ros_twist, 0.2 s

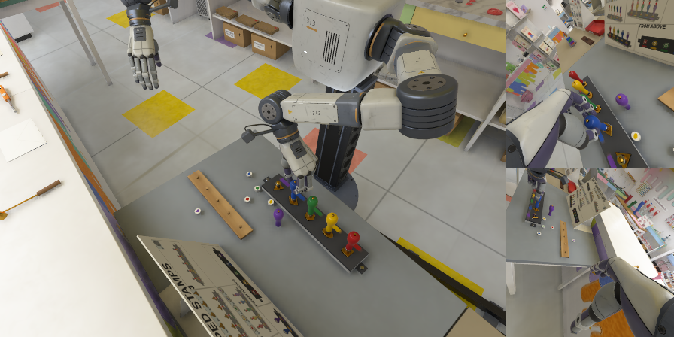R 540 -319 1112, 0 0 -100, 65 76 0, 96, tips 15 -12 123, 21 106 124, 4 106 125, -13 107 122, -28 104 102. L 480 204 962, 0 0 -100, -17 -98 0, 21, tips 15 -29 124, 24 -64 125, 6 -65 125, -10 -40 64, -21 -39 57. Base. Camera 885 500 1638, -42 -48 -77, -71 70 -5

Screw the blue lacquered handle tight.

right_twist: {linear: {x: 0.000, y: 0.000, z: 0.000}, angular: {x: 0.00, y: 0.00, z: 0.00}}
right_gripper: {position: 0.096}
right_thumb: {thumb_x: 0.000, thumb_y: 0.000, thumb_z: 0.000}
right_index: {index_x: 0.000, index_y: 0.000, index_z: 0.000}
right_middle: {middle_x: 0.000, middle_y: 0.000, middle_z: 0.000}
right_ring: {ring_x: 0.000, ring_y: 0.000, ring_z: 0.000}
right_little: {little_x: 0.000, little_y: 0.000, little_z: 0.000}
left_twist: {linear: {x: -0.002, y: -0.008, z: -0.005}, angular: {x: 0.00, y: 0.00, z: -1.09}}
left_gripper: {position: 0.006}
left_thumb: {thumb_x: 0.000, thumb_y: 0.000, thumb_z: 0.000}
left_index: {index_x: -0.001, index_y: 0.017, index_z: -0.002}
left_middle: {middle_x: 0.000, middle_y: 0.012, middle_z: -0.002}
left_ring: {ring_x: 0.000, ring_y: 0.000, ring_z: -0.012}
left_little: {little_x: 0.004, little_y: -0.005, little_z: -0.007}
cmd_vel: {linear: {x: 0.000, y: 0.000}, angular: {z: 0.00}}
